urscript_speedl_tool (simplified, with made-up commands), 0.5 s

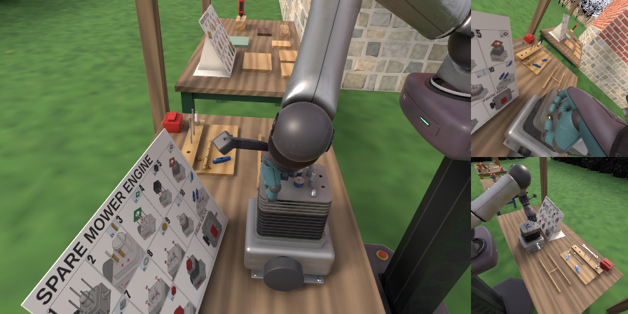R 76 415 456, 0 100 0, 1 0 100, 6, tips 17 32 106, 19 62 108, 6 44 65, -10 42 57, -22 42 52. Base. Camera 628, 1 59 81, 100 -3 0

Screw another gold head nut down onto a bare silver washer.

speedl(in_tool([0.002, 0.004, 0.000, 0.01, 0.00, -2.05]), a=5)
rq_move(238)
set_thumb([0.000, -0.002, 0.000])
set_index([0.000, 0.000, 0.000])
set_middle([0.000, 0.000, 0.010])
set_ring([0.000, -0.002, 0.009])
set_little([-0.001, 0.000, 0.002])
set_base([0.000, 0.000, 0.000])
